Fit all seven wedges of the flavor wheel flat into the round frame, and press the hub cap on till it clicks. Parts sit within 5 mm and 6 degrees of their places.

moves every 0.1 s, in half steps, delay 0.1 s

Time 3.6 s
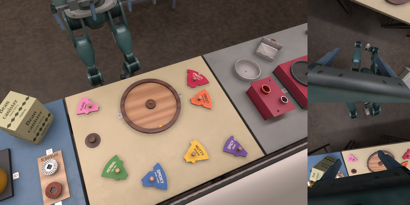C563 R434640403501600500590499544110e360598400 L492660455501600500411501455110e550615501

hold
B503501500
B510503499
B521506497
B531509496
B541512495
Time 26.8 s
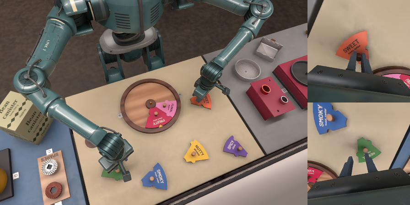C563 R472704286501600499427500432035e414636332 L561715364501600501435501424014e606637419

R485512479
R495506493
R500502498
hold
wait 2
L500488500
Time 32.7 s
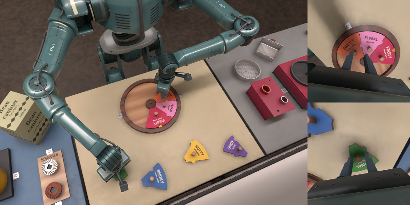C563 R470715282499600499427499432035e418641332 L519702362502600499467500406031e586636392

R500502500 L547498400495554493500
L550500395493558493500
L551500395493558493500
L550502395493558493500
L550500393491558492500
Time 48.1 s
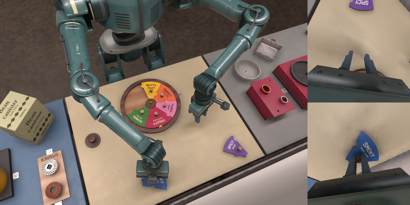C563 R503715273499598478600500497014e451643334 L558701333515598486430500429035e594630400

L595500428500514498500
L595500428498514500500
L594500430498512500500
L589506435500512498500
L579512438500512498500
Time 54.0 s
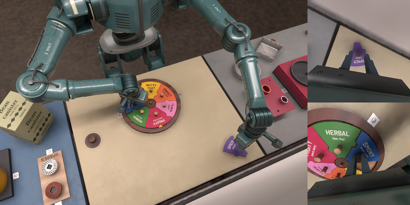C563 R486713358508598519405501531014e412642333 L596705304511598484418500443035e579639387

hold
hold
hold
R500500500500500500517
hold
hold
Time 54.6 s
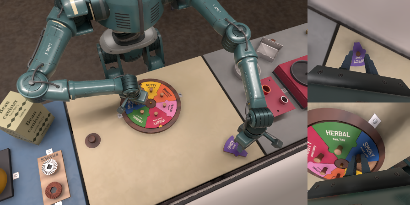C563 R487713358507598519405501530016e412642333 L596705304511598484418500443035e579639387

hold
hold
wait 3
R498490500 L500512500
R498476500 L500524502
R497456495 L500536502
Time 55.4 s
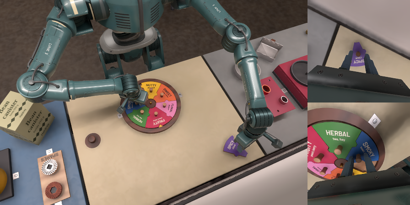C563 R486713358507598519405501530031e412642333 L596705304511598484418500443035e579639387

R491444491e488466500 L500540500
R474456473496500501500e467468505 L498532500
R451476452493500503517e447478514 L500520500498500500465
R432492434493500503500e431482523
R421498422491500505500
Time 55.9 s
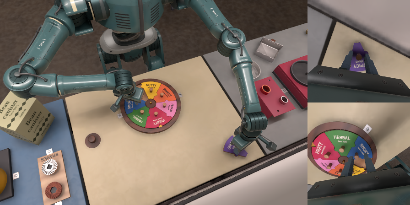C563 R481702352507598517405501531036e404635334 L596715305511598483418500443035e576644386

R416502419489500504500
R416502419489500504500
R416500419489500504500
R418502420489500504500
R421512422489500504500
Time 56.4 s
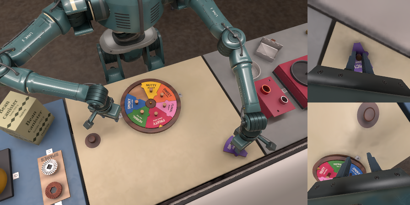C563 R460702334504600509405501531048e386632344 L596715305511598483418500443019e576644386

R426522429491500505500
R444526446493500503500
R463524466494502501500
R482518483496502501500
R495508493
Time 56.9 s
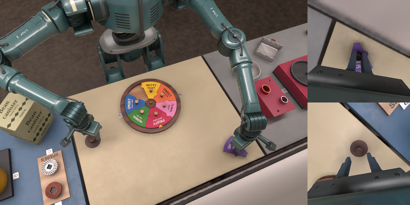C563 R441707315501600501405501531048e378633350 L596715305511598483418500443014e576644386

hold
hold
hold
R500500500 L500488500
L498472500
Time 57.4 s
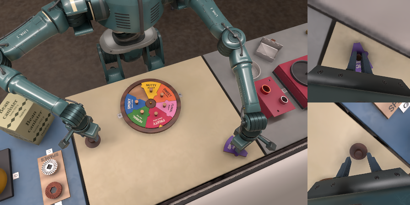C563 R440708315500600500405500531048e378633350 L596715305511598483418500443014e576644386

L498446500
L493428503
L475434514
L452456531502502500500
L423480548502504500500
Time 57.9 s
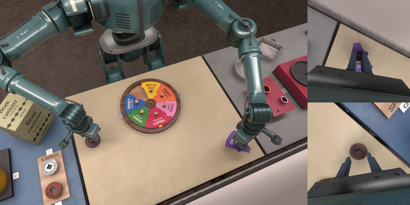C563 R440708315500600500405500531048e378633350 L592700307512598483418500443014e583636390

L401494559500506502500
L390500565500506502500
L388502567502506502500e519482519
L388500567502506502500
L388500567502506500500
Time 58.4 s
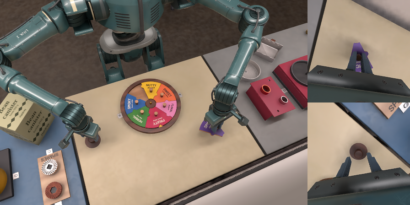C563 R440708315500600500405500531048e378633350 L566698323511598482415500447014e593630399

L388500567500506500500
L386500565500506502500
L388500567502506502500
L390500567502506500500
L390500565500506500500
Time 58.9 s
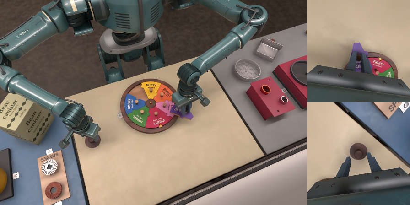C563 R440708315500600500405500531048e378633350 L537698341511598481412500452014e591628396

L390500565500506500500
L390500565e443500454
Re502494498 L392500564502504500500e432498455
L399502561502506500500
L408506558500506502500
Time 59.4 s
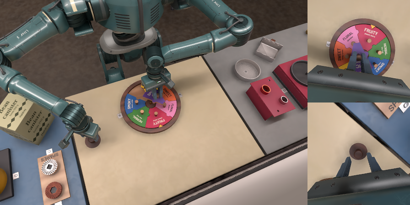C563 R440708314500600500405500531048e378633350 L508698359510598481410501456014e577629385

L426518547500504502500
L446526532
L469530519500502500500
L484528510
L495524503
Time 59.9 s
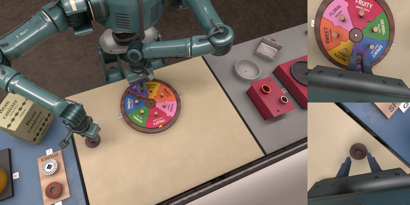C563 R440708315500600500405500531048e378633350 L492704368510597480409500459014e561633378

L500518500
hold
L500504500
hold
hold
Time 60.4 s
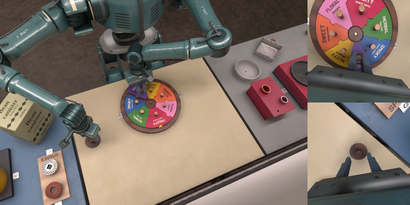C563 R440708315500600500405500531048e378633350 L492707368509597480409500459014e560635378

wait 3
L500502500
L500506500502498498500
L500510500
L500512500500500500500
L500514498
L500516500
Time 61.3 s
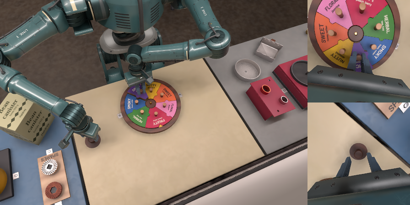C563 R440708315500600500405500531048e378633350 L492709368510598481409501458014e560637377

L500514500
L500512500
hold
L500504500
hold
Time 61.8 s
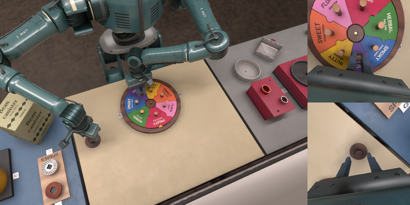C563 R440708315500600500405500531048e378633350 L492713368510598480409501458014e559638378

hold
hold
L500500500500500500517
hold
hold
hold
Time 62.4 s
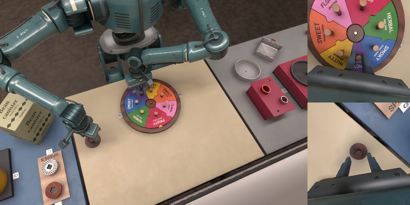C563 R440708315500600500405500531048e378633350 L492713368510598480409501458024e559639378

hold
hold
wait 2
R500512500 L500488500
R502526502 L502474500
R502538502 L504456501
